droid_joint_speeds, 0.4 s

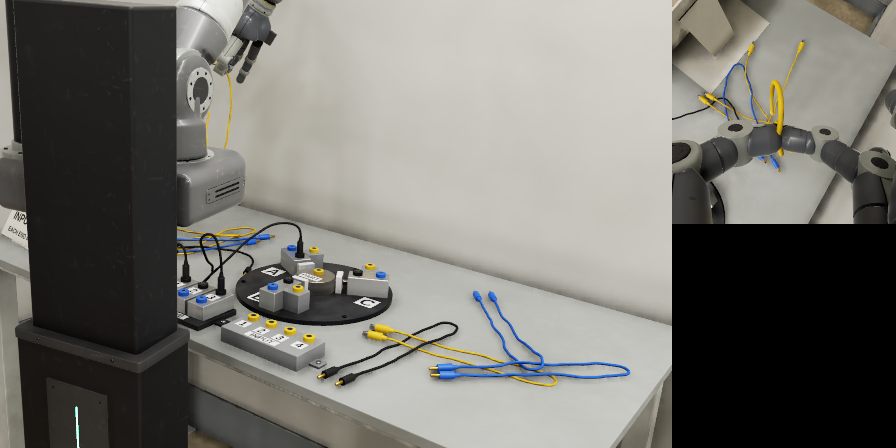R joints 1 46 27 62 -14 88 -26, 688 292 403, -14 48 -87, 96 28 0, 0, tips 0 -13 157, 30 94 177, 0 5 159, -30 95 176. Torso joints 877. Base. Camera -954 -729 636, 88 37 -30, 41 -91 6

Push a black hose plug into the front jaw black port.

[0.00, 0.00, 0.00, 0.00, 0.00, 0.00, 0.00, 1.00, 0.000, 0.000, 0.000, 0.000, 0.000, 0.000, 0.000, 0.000, 0.000, 0.000, 0.000, 0.000, 0.000, 0.000, 0.000, 0.000]
